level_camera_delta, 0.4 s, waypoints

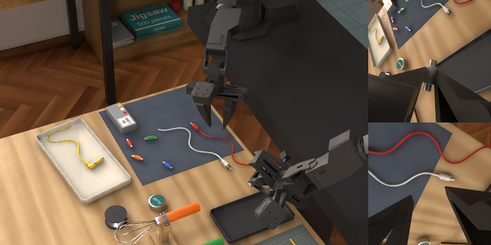R 114 1029 1121, 4 96 -29, 91 -16 -38, 36. L 181 977 878, -48 71 51, 72 65 -22, 10. Camera 1876, 2 67 74, 100 -3 0

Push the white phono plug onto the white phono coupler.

R504506491501545479500 L500500500500500500495
